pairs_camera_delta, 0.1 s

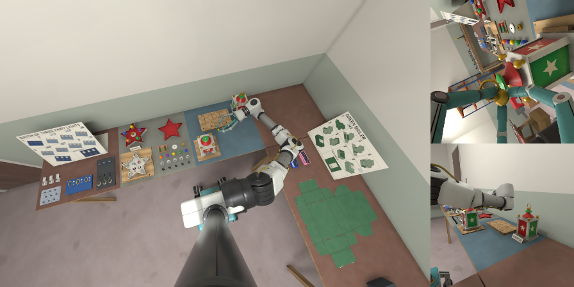R 24 -100 1009, -83 54 15, 55 77 32, 18, tips 0 -15 200, 13 8 199, -14 8 199. Base. Camera 1141, -1 -36 -93

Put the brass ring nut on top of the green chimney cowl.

position x=-32 y=+12 z=-26 rotation rx=+11.9 ry=-15.5 rz=-1.1 grip=-15 thumb thumb_x=+0 thumb_y=+8 thumb_z=-2 index index_x=-7 index_y=-7 index_z=-4 middle middle_x=+8 middle_y=-5 middle_z=-3 | base forward=+0 left=+0 turn_left=+0.0
